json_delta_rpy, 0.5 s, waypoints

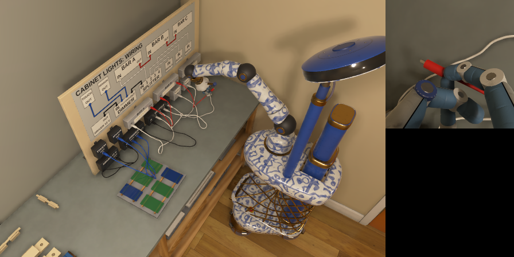R 570 -80 81, -22 -48 -85, 28 80 -53, 13, tips 0 28 101, 5 -2 141, -10 2 144. Base. Camera -148 1131 1360, 38 -54 -76, -82 -57 0

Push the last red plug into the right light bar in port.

{"arm": {"position": {"x": 15.2, "y": 3.1, "z": 37.0}, "rotation": {"roll": 12.4, "pitch": -1.3, "yaw": 30.9}, "grip": 0.10, "thumb": {"thumb_x": 0.0, "thumb_y": 0.1, "thumb_z": -0.1}, "index": {"index_x": -16.5, "index_y": -1.4, "index_z": -11.0}, "middle": {"middle_x": 14.9, "middle_y": -2.2, "middle_z": -7.1}}}
